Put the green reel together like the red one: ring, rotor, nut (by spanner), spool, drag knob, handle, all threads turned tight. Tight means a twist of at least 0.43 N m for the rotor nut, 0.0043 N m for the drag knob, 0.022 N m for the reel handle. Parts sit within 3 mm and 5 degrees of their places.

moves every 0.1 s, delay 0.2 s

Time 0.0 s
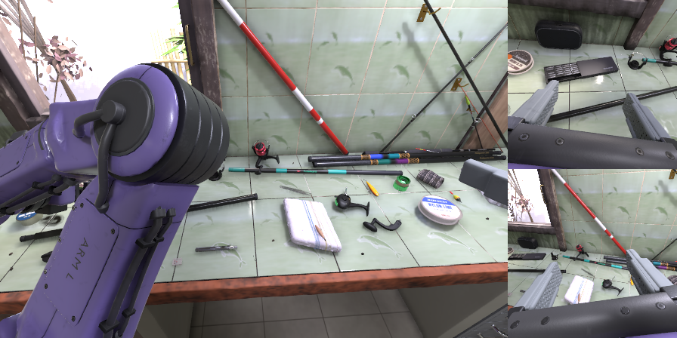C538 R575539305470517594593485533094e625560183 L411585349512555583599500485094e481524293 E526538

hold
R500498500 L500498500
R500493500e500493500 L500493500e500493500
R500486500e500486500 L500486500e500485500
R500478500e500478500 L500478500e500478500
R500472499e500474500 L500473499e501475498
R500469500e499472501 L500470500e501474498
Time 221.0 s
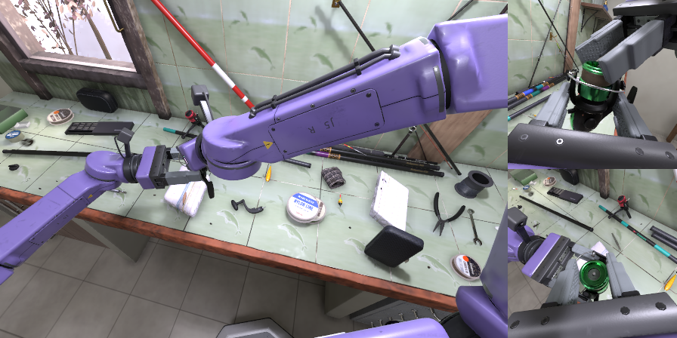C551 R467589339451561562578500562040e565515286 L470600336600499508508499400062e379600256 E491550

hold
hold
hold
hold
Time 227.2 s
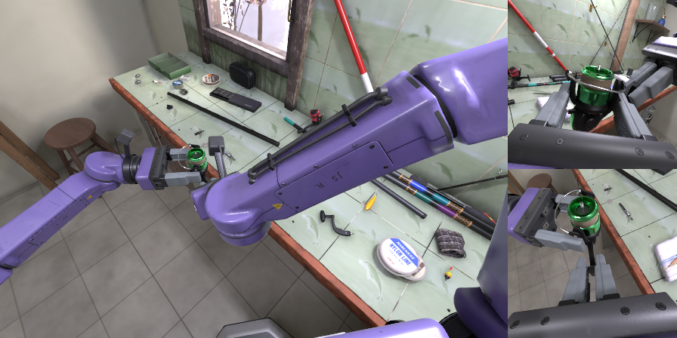C551 R476603322463567564587502548014e562514285 L470601336600500508508499400062e379600256 E491550

B500500579
B500500575
B500500570
B500500565
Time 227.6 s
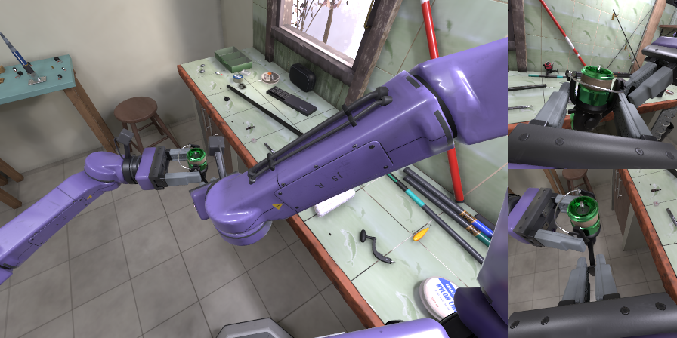C551 R476603322463567564588502548014e562514285 L470601336600500508508499400062e379600256 E491550

B500500559
B500500552
L501499500 B500500544
B500500536
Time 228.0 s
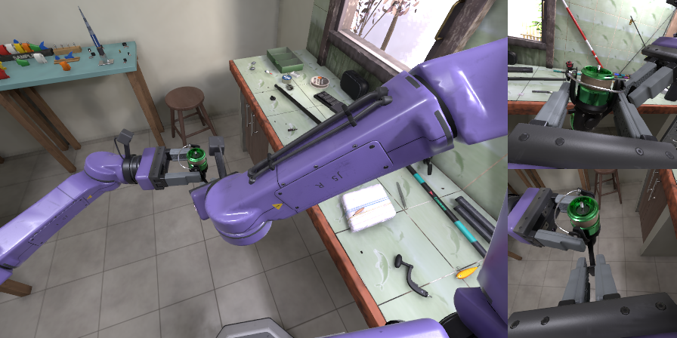C551 R476603322463567564588502548014e562514285 L470601336600500508508499400062e379600256 E491550

B500500528
R501500500 B500500519
L502500500 B500500510
B501500503
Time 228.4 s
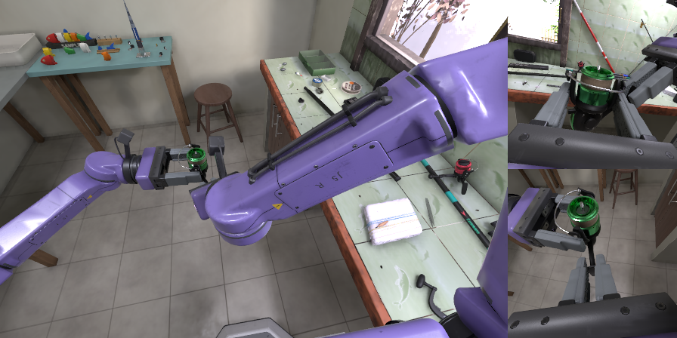C551 R476602322463567565588502548014e562514285 L470601336600500508508499400062e379600256 E491550

B504500500
R501500501 B510500499
B515500500
B521500500
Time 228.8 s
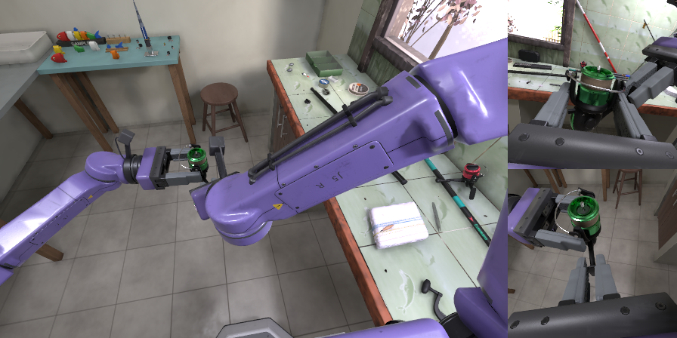C551 R476602322463567565588501548014e562514286 L470601336600500508508499400062e378600257 E491550

B526500500
B531500500
R500500501 B535500500
B539500500
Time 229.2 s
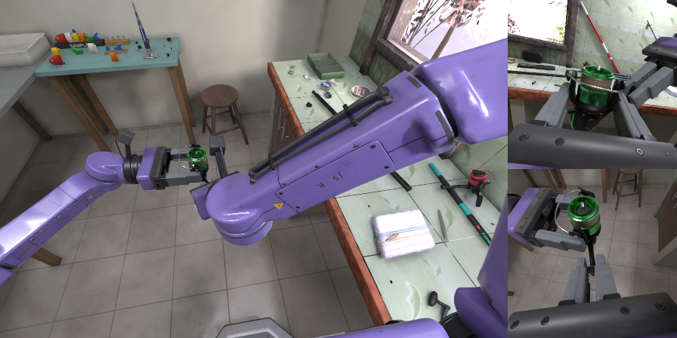C551 R476603322463567564588501548014e562514287 L470601336600500508508499400062e378600258 E491550

B544500500
B548500500
L500500501 B552500500
B556500500
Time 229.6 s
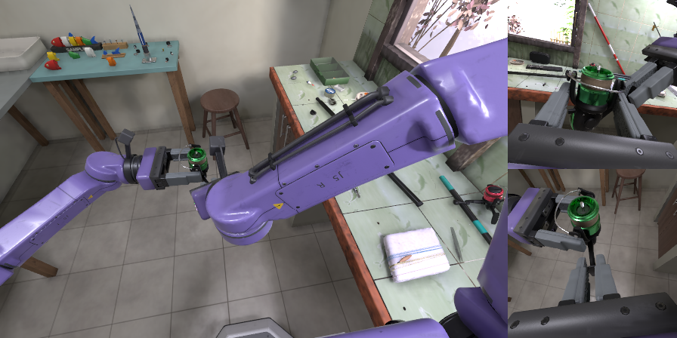C551 R476602322463567565588501548014e563514285 L470601336600500508508499400062e379600256 E491550

B560500500
B563500500
B566500500
B568500500
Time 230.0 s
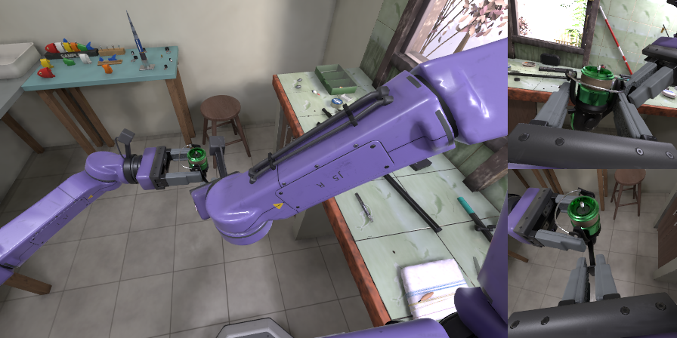C551 R476602322463567565588501548014e562514285 L470601336600500508508499400062e379600256 E491550

B570500500
B572500501
B574500501
B575500500
